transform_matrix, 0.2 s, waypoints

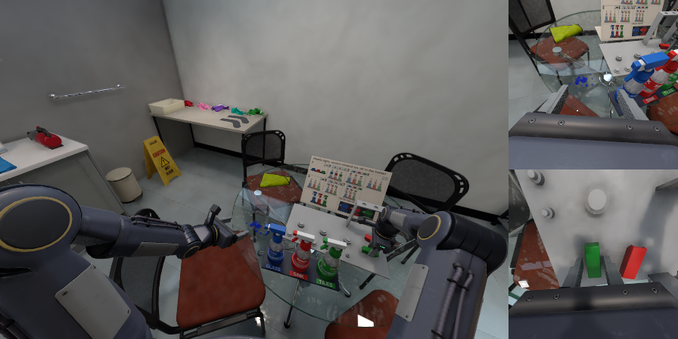R 536 -449 34, 0 1 -100, 93 -36 -1, 35. L 456 132 204, 69 -46 -56, -56 -83 0, 86. Base. Camera 60 11 758, 81 11 -57, 13 -99 0
right matrix: 0.364 0.931 -0.005 0.536 0.931 -0.364 0.005 -0.449 0.003 -0.006 -1.000 0.034; gripper: 0.035
left matrix: 0.463 -0.557 0.690 0.456 -0.311 -0.830 -0.462 0.132 0.830 -0.001 -0.557 0.204; gripper: 0.086
base: 0.000 0.000 0.000

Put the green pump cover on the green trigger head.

right matrix: 0.353 0.936 -0.002 0.535 0.936 -0.353 0.005 -0.450 0.004 -0.003 -1.000 0.024
left matrix: 0.462 -0.557 0.690 0.456 -0.311 -0.830 -0.462 0.132 0.830 -0.001 -0.557 0.204
